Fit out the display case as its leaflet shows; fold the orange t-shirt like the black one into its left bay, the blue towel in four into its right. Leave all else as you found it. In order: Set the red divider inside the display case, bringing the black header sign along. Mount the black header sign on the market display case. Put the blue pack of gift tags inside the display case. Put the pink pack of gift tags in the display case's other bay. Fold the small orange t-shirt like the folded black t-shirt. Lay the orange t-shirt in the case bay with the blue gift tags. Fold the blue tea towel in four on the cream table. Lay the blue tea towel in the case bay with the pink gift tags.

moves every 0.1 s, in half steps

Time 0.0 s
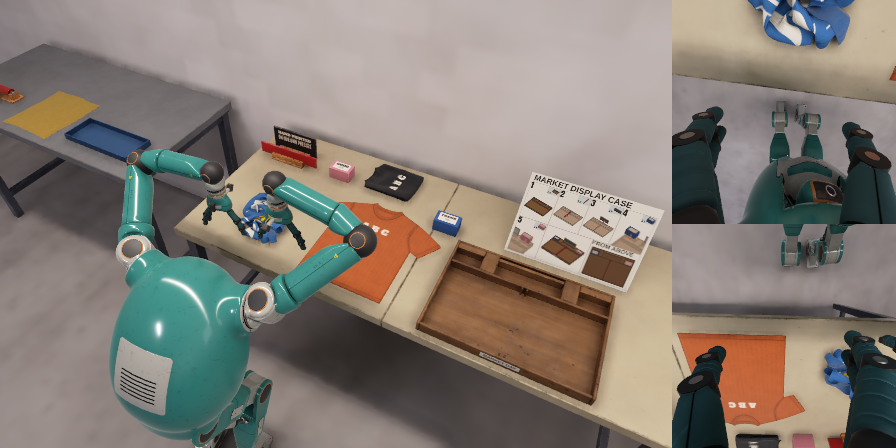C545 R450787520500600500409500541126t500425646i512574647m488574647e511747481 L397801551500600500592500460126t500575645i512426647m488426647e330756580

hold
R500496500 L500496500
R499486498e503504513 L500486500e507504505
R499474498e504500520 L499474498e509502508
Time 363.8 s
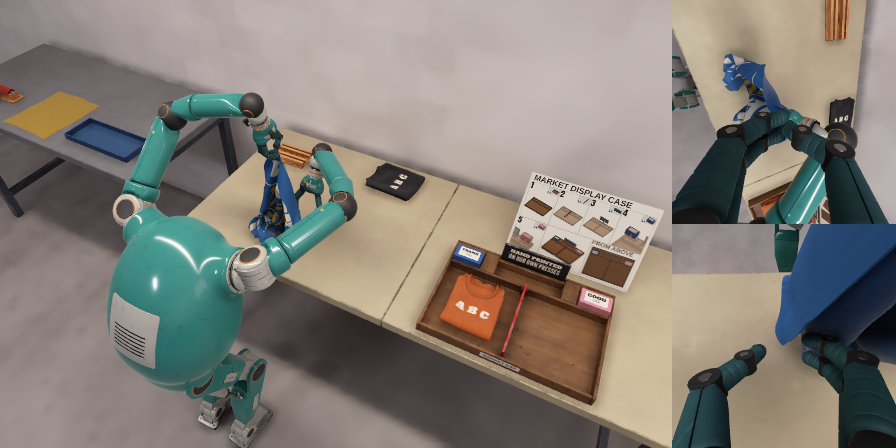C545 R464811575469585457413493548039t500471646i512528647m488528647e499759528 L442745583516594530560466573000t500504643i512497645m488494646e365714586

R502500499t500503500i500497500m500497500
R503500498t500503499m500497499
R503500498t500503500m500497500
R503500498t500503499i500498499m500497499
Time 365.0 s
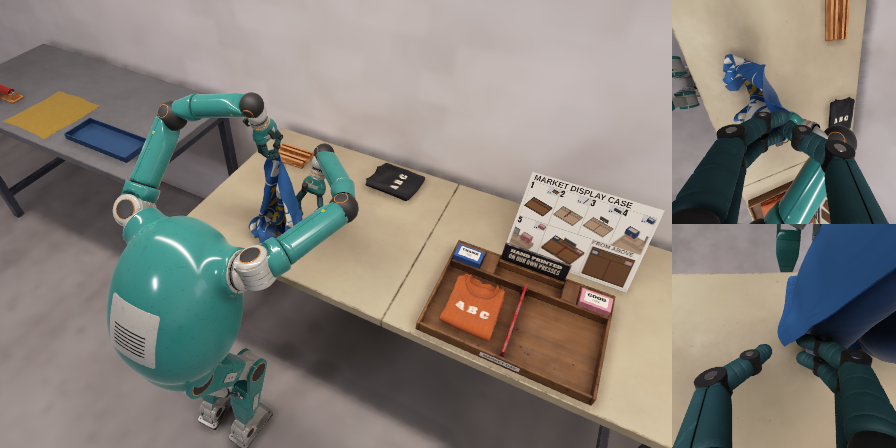C545 R465811574469585457413493548027t500478645i512522647m488522646e499759527 L442745583517594530560466573000t500504643i512497645m488494646e365714586

hold
hold
hold
R499502498499512498500t500498500i500502500m500502500
R498502497499526498500t500497500i500503500m500503500
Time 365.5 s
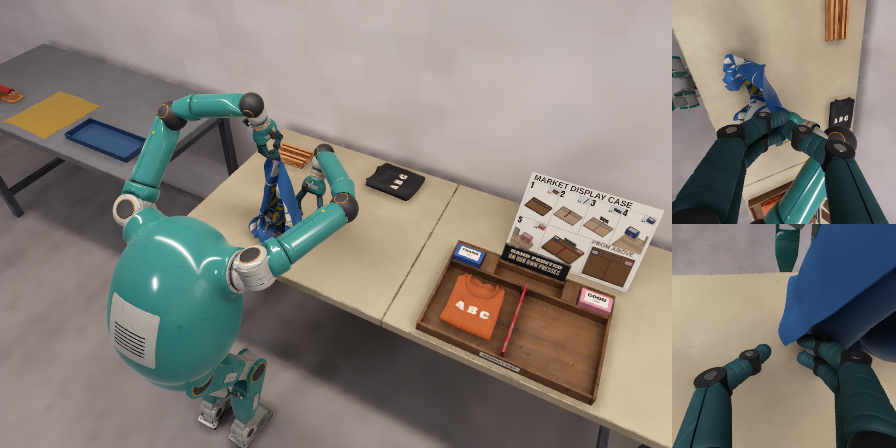C545 R465811574468585457414493551028t500477645i512522647m488522647e500759526 L442745583517594530560466573000t500504643i512497645m488494646e365714586

R498502497500532500500t500497500
R498502497501532502500
R498502497500534500500
R498500497500534500500
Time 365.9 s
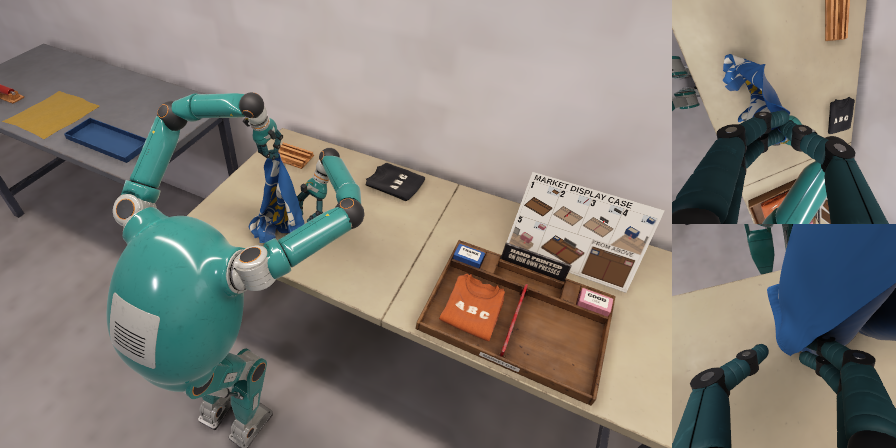C545 R465811573459585466429493571034t500474646i512525647m488525647e504759520 L442745583517594530560466573000t500504643i512497645m488494646e365714586

R497500495500532500500e518490467
R499502494500532500500
R499502494500532500500
R498502497500530500500
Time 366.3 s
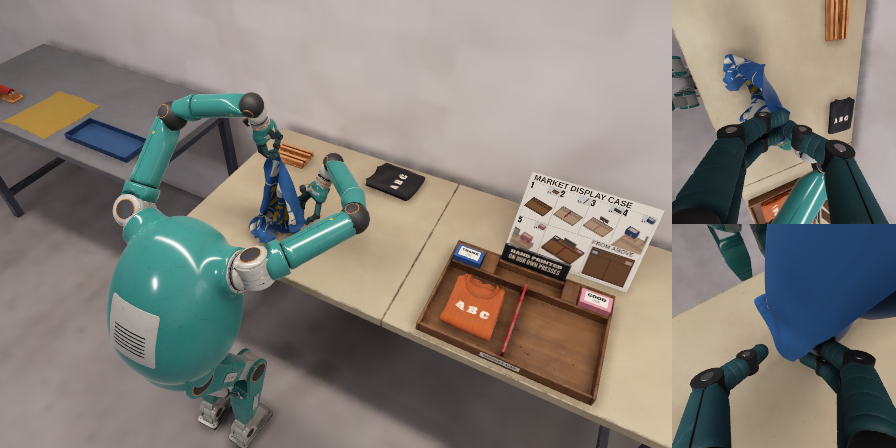C545 R464811572452585477449494586034t500474646i512525647m488525647e508758513 L442745583517594530560466573000t500504643i512497645m488494646e365714586

R499500498500518500500
hold
hold
hold
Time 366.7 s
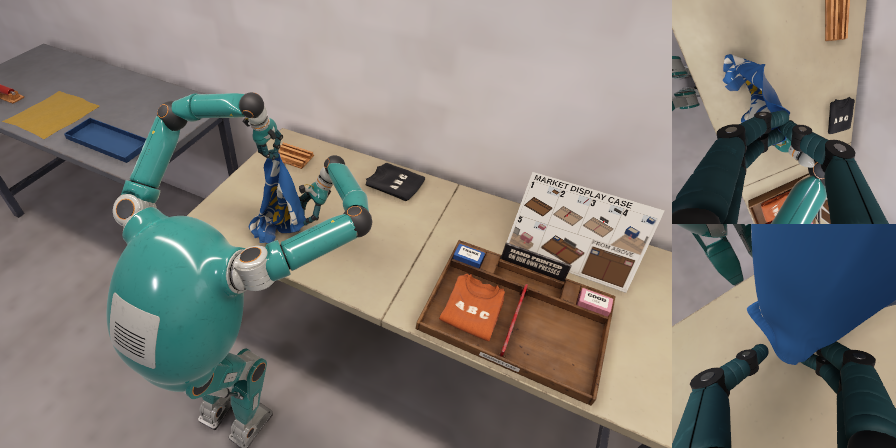C545 R464811572450585481456494589034t500474646i512525647m488525647e509758511 L442745583517594530560466573000t500504643i512497645m488494646e365714586

hold
hold
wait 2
Rt500502500i500498500m500498500
Rt500505500i500494500m500495500
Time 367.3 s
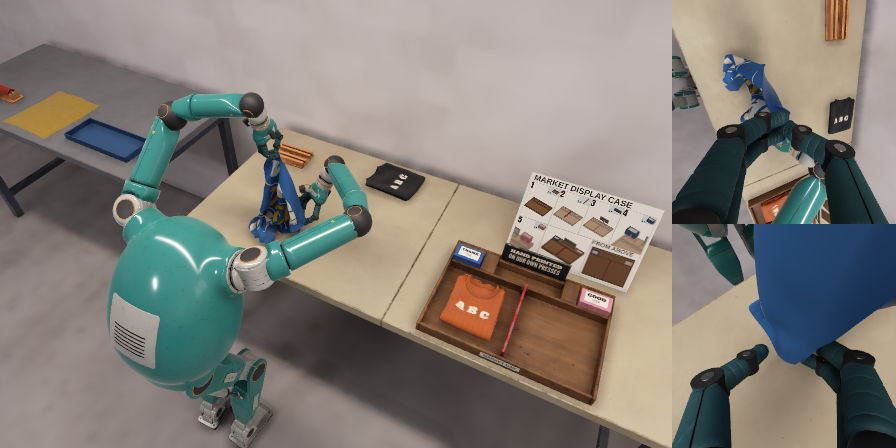C545 R464811572450585481456494589032t500475645i512524647m488524647e509758511 L442745583517594530560466573000t500504643i512497645m488494646e365714586

Rt500505500m500495500
Rt500505500i500494500m500495500
Rt500505500i500494500m500495500
Rt500505500i500494500m500495500
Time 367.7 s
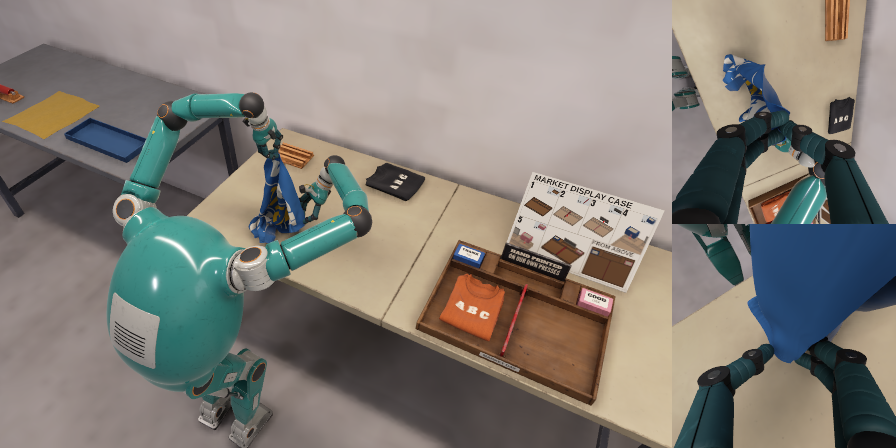C545 R464811572450585481455494589021t500480645i512518647m488519647e509758511 L442745583517594530560466573000t500504643i512497645m488494646e365714586

Rt500505500i500494500m500495500
Rt500505500i500494500m500495500
Rt500505500i500494500m500495500
Rt500505500i500494500m500495500
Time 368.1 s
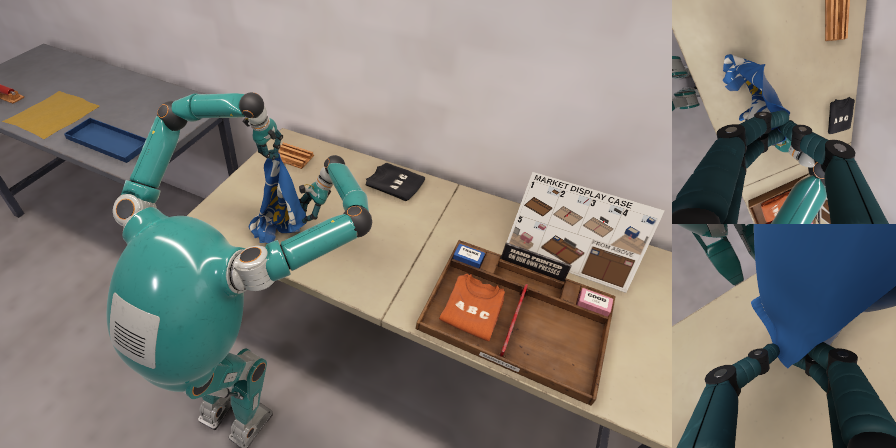C545 R464811572450585481455494589008t500486645i512511647m488513647e509758511 L442745583517594530560466573000t500504643i512497645m488494646e365714586

Rt500505500i500494500m500495500
Rt500505500i500494500m500494500
Rt500505500i500494500m500494500
Rt500505500i500494499m500494500
